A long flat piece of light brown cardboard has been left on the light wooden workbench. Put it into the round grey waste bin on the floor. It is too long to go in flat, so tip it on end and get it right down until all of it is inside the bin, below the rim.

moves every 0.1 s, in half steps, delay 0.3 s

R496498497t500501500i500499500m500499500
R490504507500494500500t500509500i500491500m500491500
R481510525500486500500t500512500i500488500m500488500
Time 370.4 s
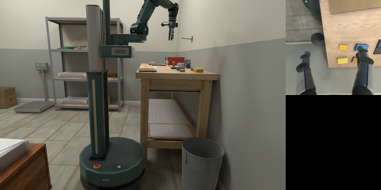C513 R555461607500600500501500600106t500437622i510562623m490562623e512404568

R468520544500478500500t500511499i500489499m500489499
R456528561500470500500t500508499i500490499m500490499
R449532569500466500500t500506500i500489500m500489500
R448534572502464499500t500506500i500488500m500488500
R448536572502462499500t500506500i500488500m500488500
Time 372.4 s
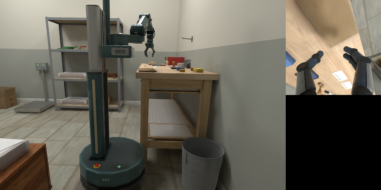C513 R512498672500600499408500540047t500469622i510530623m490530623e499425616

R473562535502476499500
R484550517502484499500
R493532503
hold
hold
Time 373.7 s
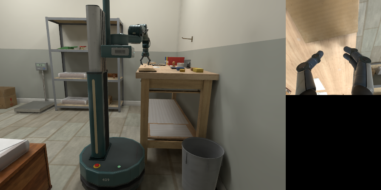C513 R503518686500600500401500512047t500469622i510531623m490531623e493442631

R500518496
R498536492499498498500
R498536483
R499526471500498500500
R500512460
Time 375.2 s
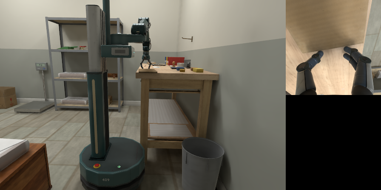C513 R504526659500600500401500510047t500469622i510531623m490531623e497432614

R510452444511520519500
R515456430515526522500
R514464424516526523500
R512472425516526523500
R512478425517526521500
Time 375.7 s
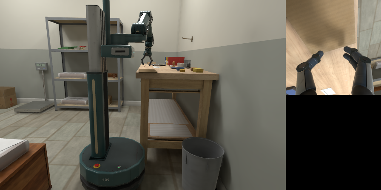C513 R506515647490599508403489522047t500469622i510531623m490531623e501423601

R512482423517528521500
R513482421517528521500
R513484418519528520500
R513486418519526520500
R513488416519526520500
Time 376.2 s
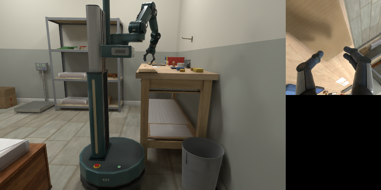C513 R510509628475593527416466541047t500469622i510531623m490531623e506415578

R511492412519528520500
R512496410517528521500
R514498409517526521500
R514502411517526521500
R514508415516526523500
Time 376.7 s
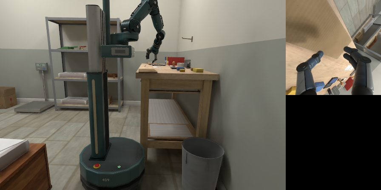C513 R513506606470581550436444553047t500469622i510531623m490531623e506413556

R513514422516526523500
R513520431518526523500
R511528439517526521500
R510536446518524518500
R509554458519524515500
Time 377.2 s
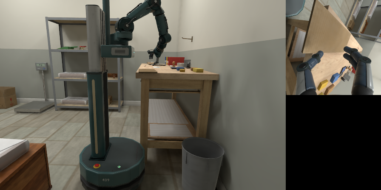C513 R517507584469566569463425555047t500469622i510531623m490531623e510417538

R505570469515520513500
R503564483509512509500
R500548496504506503500
R498526501
hold
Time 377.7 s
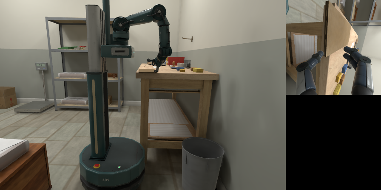C513 R520521573476549584486413547047t500469622i510531623m490531623e519435525

hold
hold
hold
R498500501
R499500503
R499500503
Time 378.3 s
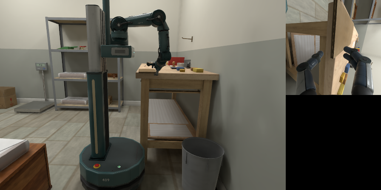C513 R520525573477549584487413547047t500469622i510531623m490531623e519442523

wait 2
R495504513t500504500i500496500m500496500
R493510528500502500500t500505500i500495500m500495500
R492512537t500505500
R491510540500504500500t500505500i500495500m500495500
R492506535t500506500i500495500m500495500
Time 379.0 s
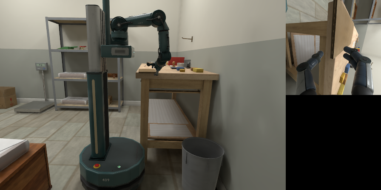C513 R520526574477549584487413547046t500469622i510530623m490530623e519442525

R493502526t500506500i500495500m500495500
R496500515t500506500i500495500m500495500
Rt500506500i500495500m500495500
Rt500506500i500496500m500496500
Rt500506499i500496500m500496500e463514489
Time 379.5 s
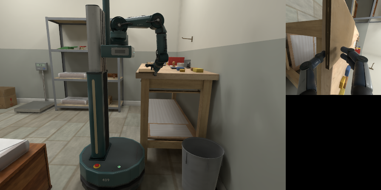C513 R518528583479549585488413547030t500478622i510523623m490523623e517445532

Rt500506499i500496500m500496500e463514489
Rt500505500i500496500m500496500e463514489
Rt500505500i500496500m500496500e463514489
Rt500505498i500496499m500496499e464514491
Rt500518490i500486494m500486494
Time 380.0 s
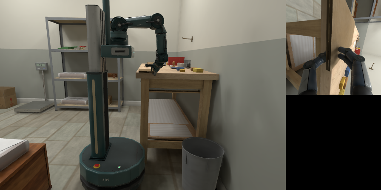C513 R518528584479549585488413547016t500486622i510517623m490517623e517445532

Rt500528481i500476488m500476488
R499496498500500500500t500530478i500473486m500474486e492500497
R501476493m500473486e480486490
R504452485500498500500t500529479e473462482
R510426475t500528480
R515410466502496499500
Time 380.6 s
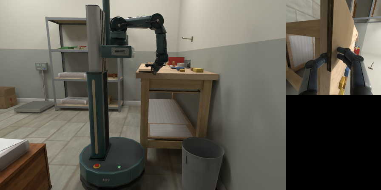C513 R518527584479548585489412546009t500491621i510515622m490514622e516445532

R522402458504494498500
R525402455504492498500t500526482i500474486
R529402450504490498500
R532404447504488498500t500524485i500473485
R535410443504488498500t500523486i500472485m500472485
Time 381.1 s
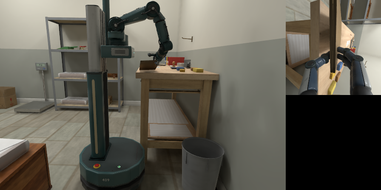C513 R522506575476546586487411544006t500493619i510514622m490514622e510431525

R538414441502488499500t500521487i500471484m500472484
R543418437499486498500
R550426433496484495500t500519489i500470482m500470482
R556438428492482493500
R562452426488478488500t500518490
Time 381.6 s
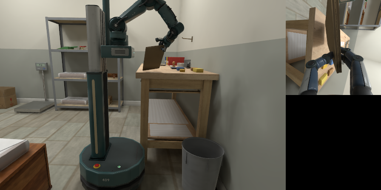C513 R532481560468545583481411541004t500496617i510515623m490515623e506419516

R563476429481478485500
R564498435476478483500
R560516444474480479500
R556530455474480479500
R552544461473480477500
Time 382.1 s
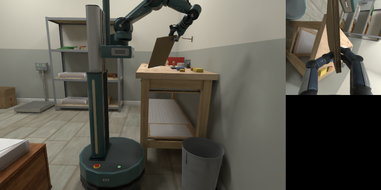C513 R548469540460559570464419547004t500496617i510515623m490515623e514420511

R551556468474482475500t500518491i500470482
R553566476474482475500
R554574487474482475500
R556582502476482474500
R558588514477482476500
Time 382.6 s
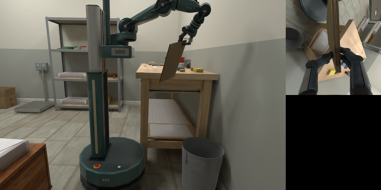C513 R563480528464581546441441556005t500495618i510515623m490515623e526429513

R561586526477482476500t500522487i500472483
R565582533477480476500
R563568534474480475500
R561558530474482475500
R560558527473484473500e520544546
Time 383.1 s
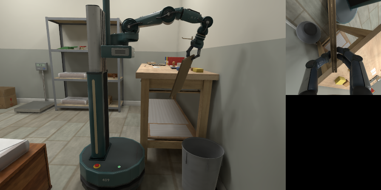C513 R579502529477595522422468555005t500492620i510513622m490512622e534438520

R557564521475484472500e517552540
R549580518476484474500
R543594515479484475500
R532604511481484476500
R524610508485486478500
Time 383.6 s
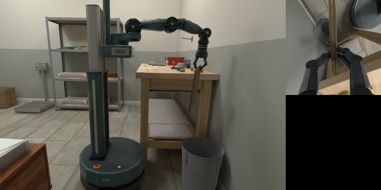C513 R596520535497600497411499545005t500492620i510512622m490512622e540449532

R514614506489488481500
R508614507491490482500e496586520
R503606505495492485500
R499596503496492487500
R498578501496494491500t500524485i500474484m500474484
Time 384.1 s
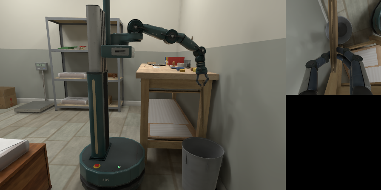C513 R604548537517597484408521533006t500492621i510512622m490512622e542466539

R498558501497496495500
R496530502
R496508500
hold
hold
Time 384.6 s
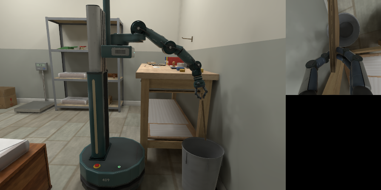C513 R605569538526595482408530527006t500492621i510512622m490512622e541483545

hold
hold
hold
R495496498
hold
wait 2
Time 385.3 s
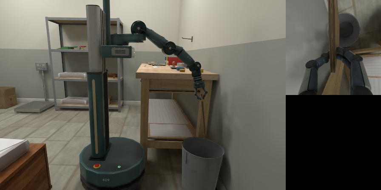C513 R605569538526595482408530527006t500492621i510512622m490512622e541484545

hold
R497504499
R497512499e496518500
R496522500e496530497
R496532497e498538496
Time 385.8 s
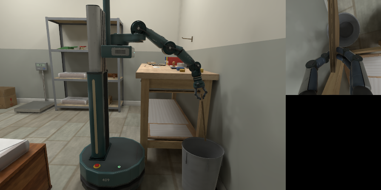C513 R604569537526595482408530527006t500492621i510512622m490512622e541484545

R499542498e501544502
R499550498e501550506
R498554501e501554511
R498550501499498498500e500552509
R497542499e499544503
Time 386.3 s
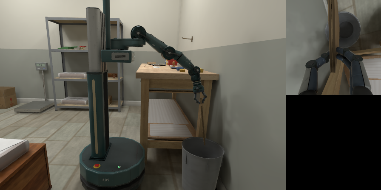C513 R604578537526595482408530527006t500492621i510512622m490512622e540492545

R496538497e501540502
R497536499e501538502
R498536501e500538500
R497538499e499542498
R496540497e500544500
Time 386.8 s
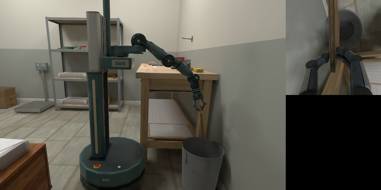C513 R604591537527595482408531526006t500492621i510512622m490512622e540505546

R497538499e500542500
R497538499e500542500
R497540499e501542502
R497540499e500542500
R497540499e500544500
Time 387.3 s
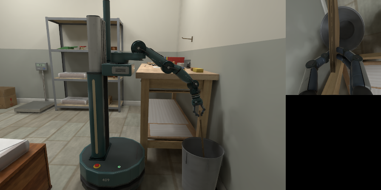C513 R604602537527595482408531526006t500492621i510512622m490512622e541516546

R497540499e500544500
R497540499e501544502
R497540499e500542500
R497538499e499542498
R497532499e499538494
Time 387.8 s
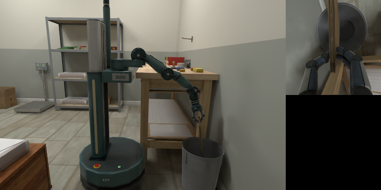C513 R604613537527595482408531526006t500492621i510512622m490512622e540527546

R497524499e498530492
R497514499e500518496
R497504499
hold
hold
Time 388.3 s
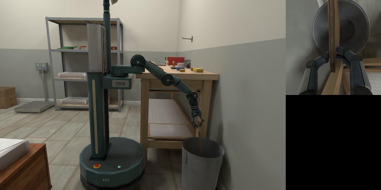C513 R604623537526595481408531526006t500492621i510512622m490512622e540538545

hold
hold
R497502499
R497510499e501512502
R498520501e500524500
R497530499e500534500
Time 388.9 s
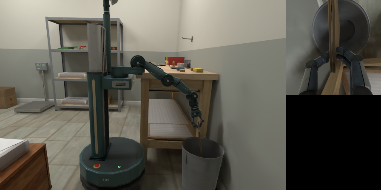C513 R604623537527595482408531526006t500492621i510512622m490512622e540538544

R499538498e503542505
R500548500e503548512
R498548501e502550508
R497546499e500546504
R496540497e501544502
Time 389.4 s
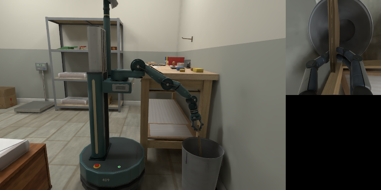C513 R604631537527595482408531526006t500492621i510512622m490512622e540545545

R497538499e501540502
R497538499e501540502
R498536501e500540500
R498534501e499540498
R499534498e501540497
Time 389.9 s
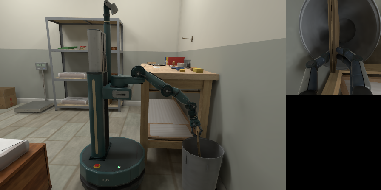C513 R604643537527595482408531526006t500492621i510512622m490512622e541557546

R497540499e500542500
R497542499e501544502
R497542499e501544502
R497540499e501544502
R498536501e500540500
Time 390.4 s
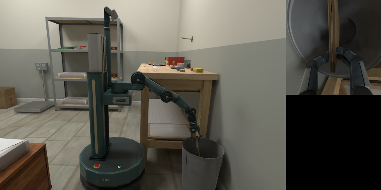C513 R604654537527595481408531526006t500492621i510512622m490512622e541568546

R498538501e501540502
R499538498e500540500
R497540499e500542500
R497538499e500542500
R498536501e500540500
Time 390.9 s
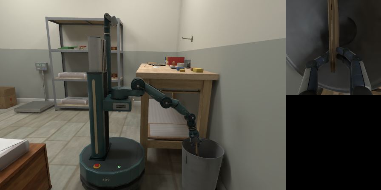C513 R604665537527595481408531526006t500492621i510512622m490512622e541579546

R500532500e500538496
R499526498e499534489
R497518499e499522494
Re500510500
hold
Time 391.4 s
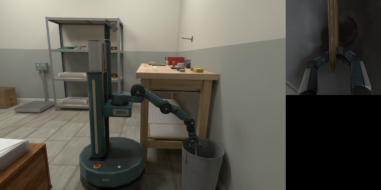C513 R604675537527595481408531526006t500492621i510512622m490512622e540590546

R497498499
hold
hold
Rt500519490i500479489m500480489
R500494500t500507497i500492497m500493497
Rt500499500i500501500m500501500
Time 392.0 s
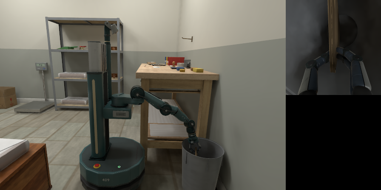C513 R604677537527595481408531526006t500492621i510512622m490512622e540592545

R497490499t500498500i500502500m500502500
R497474499t500498500i500503500m500503500
R497454499t500497500i500504500m500504500
R497430499t500485500i500512500m500513500
R497412499t500480501i500516501m500517501
